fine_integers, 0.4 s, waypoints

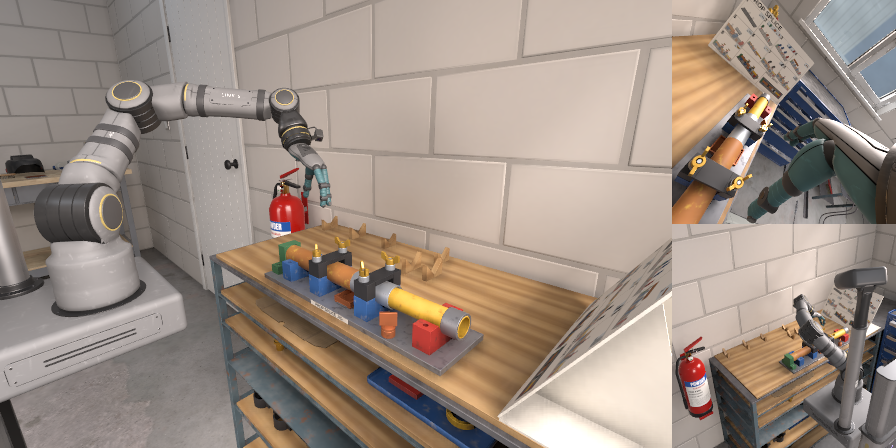R 455 -156 251, 0 0 -100, -21 -98 0, 81, tips 13 -11 103, 18 88 104, 3 90 105. Base. Camera -6 -749 411, 63 72 -28, 75 -66 -4
45538,-15615,25115,31221,-3287,-69,8060,1294,-1053,10314,1760,8846,10445,324,8997,10488,0,0,0

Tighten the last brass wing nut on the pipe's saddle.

done
